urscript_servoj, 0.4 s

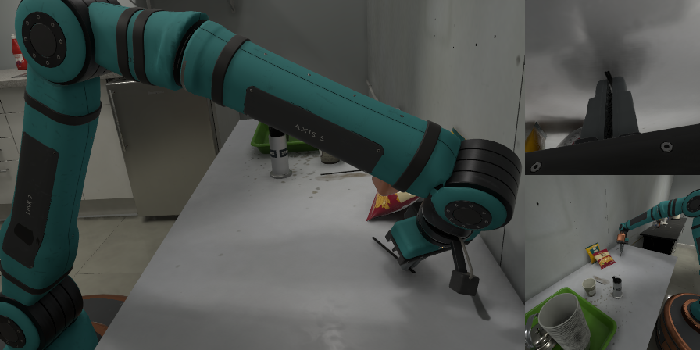R joints -6 24 92 29 86 -135, 771 185 23, -38 44 -81, -73 -68 -2, 3. Camera 857 -414 431, -44 81 -38, 89 44 -11
servoj([-0.1096, 0.4197, 1.6116, 0.4976, 1.4990, -2.3509])
rq_move(247)

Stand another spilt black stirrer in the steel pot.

servoj([-0.1961, 0.2509, 1.6762, 0.3870, 1.3622, -2.4462])
rq_move(255)
